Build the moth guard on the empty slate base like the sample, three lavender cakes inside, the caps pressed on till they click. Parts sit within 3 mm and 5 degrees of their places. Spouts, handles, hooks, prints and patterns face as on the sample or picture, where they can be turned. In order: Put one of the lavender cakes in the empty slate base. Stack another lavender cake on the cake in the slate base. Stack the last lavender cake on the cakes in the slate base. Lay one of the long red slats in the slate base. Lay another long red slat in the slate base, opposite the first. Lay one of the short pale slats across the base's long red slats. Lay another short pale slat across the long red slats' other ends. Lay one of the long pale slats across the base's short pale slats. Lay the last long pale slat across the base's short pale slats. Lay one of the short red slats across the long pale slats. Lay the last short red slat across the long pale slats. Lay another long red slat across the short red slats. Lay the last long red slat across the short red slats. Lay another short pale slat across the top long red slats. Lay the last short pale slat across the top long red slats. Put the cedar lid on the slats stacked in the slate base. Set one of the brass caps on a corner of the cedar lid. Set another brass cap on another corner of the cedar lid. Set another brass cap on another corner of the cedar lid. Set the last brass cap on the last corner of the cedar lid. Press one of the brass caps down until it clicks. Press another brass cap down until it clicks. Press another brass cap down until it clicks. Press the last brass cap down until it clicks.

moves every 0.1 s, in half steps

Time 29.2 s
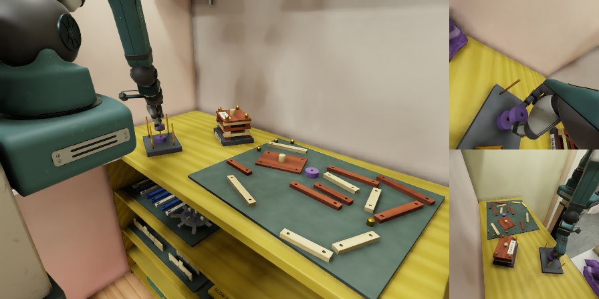C525 R438583487511599501491500600019t516523624i516569626m506544563e437450421

R500528500500500500500
R500530500
R499526497
R500518500
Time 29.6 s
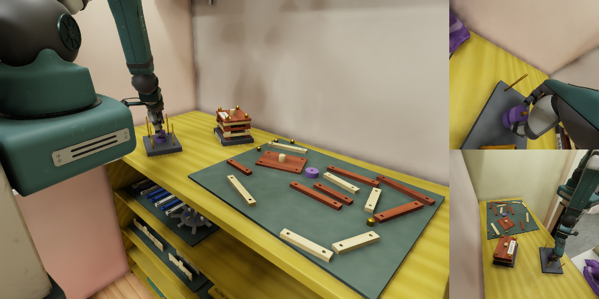C525 R438589487510599501491500600019t516523624i516569626m506544563e437455425

R500510500
hold
hold
Rt501506499i500494498m500501500
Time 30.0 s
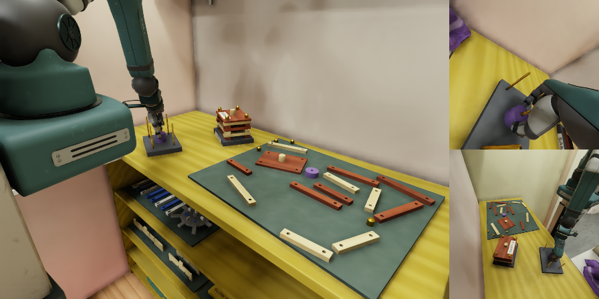C525 R437590487510599501491500600019t516523624i516569625m506544563e437456425

Rt500502500i500498500
Rt500499500i500501500m500499500
Rt500497500i501503500m500499500
Rt500495500i501505500
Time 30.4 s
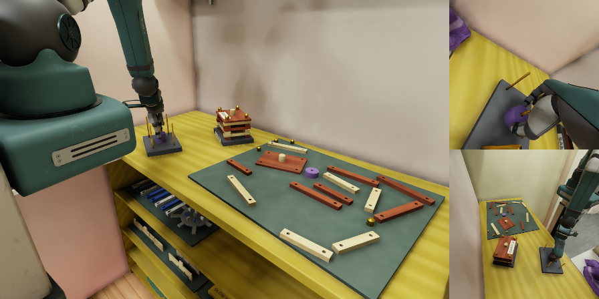C525 R437590487510599501491500600022t516521624i516572625m506544563e437456425

Rt500489500i500511500m500500505
Rt499492500i499509500m500500507
Rt500495500i499505500m500501508
Rm500500506
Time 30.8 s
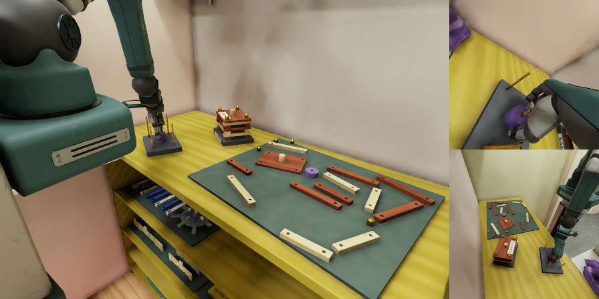C525 R438590487510599501491500600035t515512624i515581626m506544570e437456425

Rm500500504
Rm500500503
hold
R500496500
R500482500
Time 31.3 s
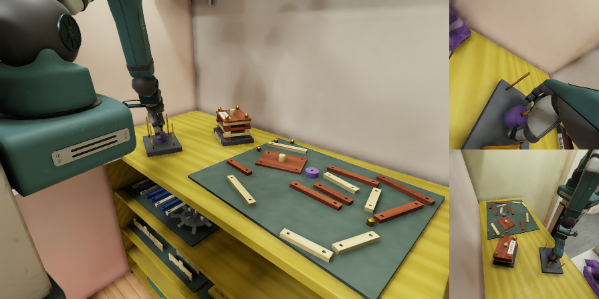C525 R437590487510599501491500600035t515512624i515580626m506544574e437456425

R500464500
R500438500
R501418498
R506410496500502500500
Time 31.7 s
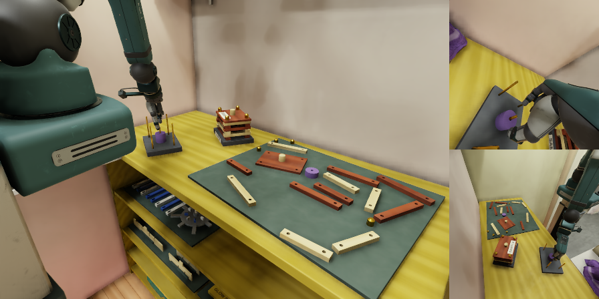C525 R437578487510599501491500600035t515512624i515580626m506544574e436446419

R519416490500504500500
R551450473500512500500
R585486458499520502500
R600504453499524502500
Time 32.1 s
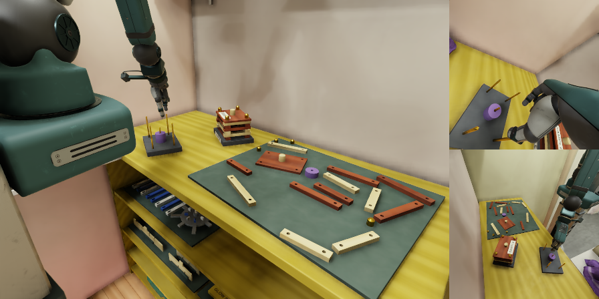C525 R445567483510599501497499600035t515512624i515580626m506544574e441437410

R603508450499526502500
R602512448499526502500
R605514446500526500500
R607518447500526500500
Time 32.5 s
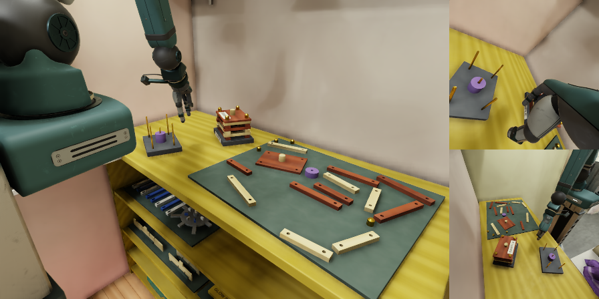C525 R468569472509600498519500598035t515512624i515580626m506544574e451437407

R604520448500528500500
R604522448500528500500
R602522448500528500500
R605522446500528500500
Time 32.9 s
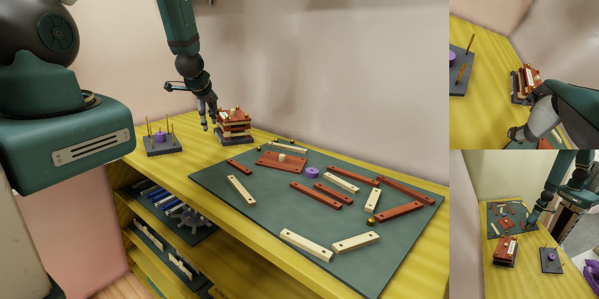C525 R490574462507600497539500592035t515512624i515580626m506544574e462440405

R605522446500526500500
R603522446500526500500
R602522448500526500500
R603522446500526500500
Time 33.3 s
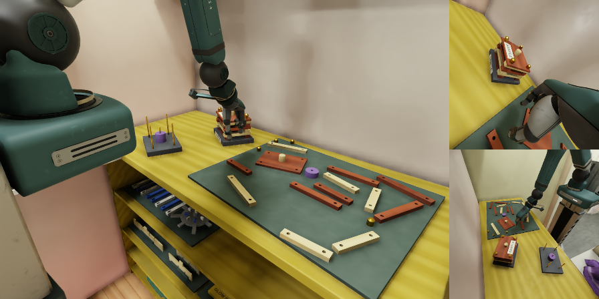C525 R511578451506600496556500583035t515512624i515580626m506544574e474444402

R603522446500526500500
R603520446500524500500
R603522446500524500500
R601522445500524500500
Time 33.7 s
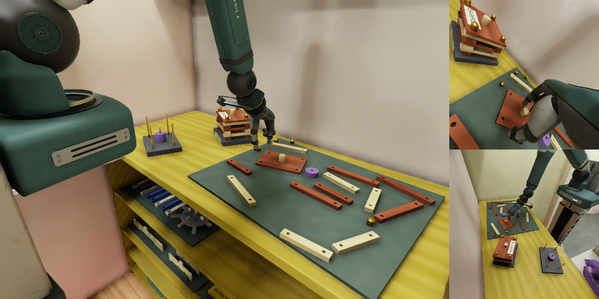C525 R532583441504600495570501571035t515512624i515580626m506544574e486450397

R600522447503522499500
R600520447501522498500
R596520447500520500500
R585518454500516500500
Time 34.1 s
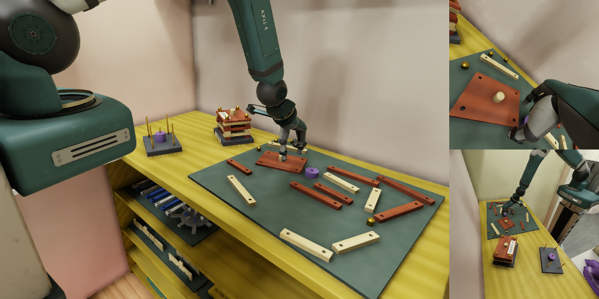C525 R553588431503600495581501559035t515512624i515580626m506544574e496457391

R569514460501514498500
R548510471501510498500
R528506483
R514502492500502500500
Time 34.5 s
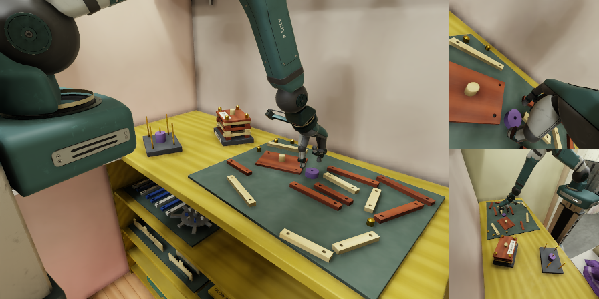C525 R564590425503600495585500553035t515512624i515580626m506544574e501462388

R505500498
R501500498
hold
hold
hold
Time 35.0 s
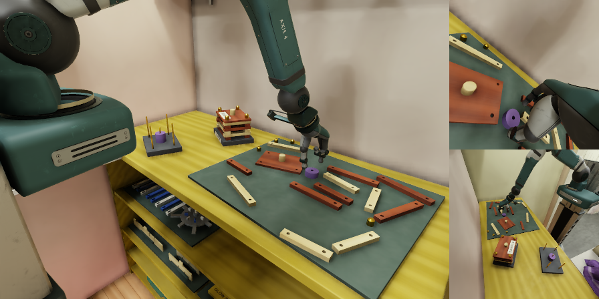C525 R565590425503600495585500552035t515512624i515580626m506544574e501462388

R500510500
R500520500
R500526500
R500530500t500505500i500495500
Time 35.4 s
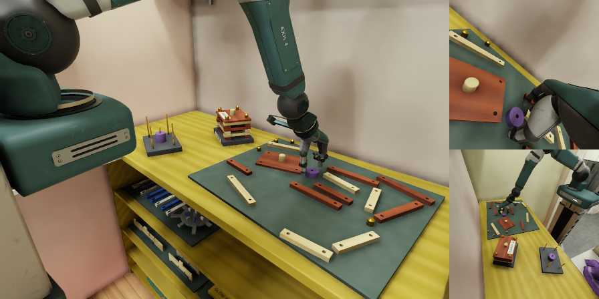C525 R565595425503600495585500552035t515512624i515580626m506544574e502465388

R500524500
R500518500t500505500i500495500
R500508500t500504500i500495500
Rt500504500i500494500
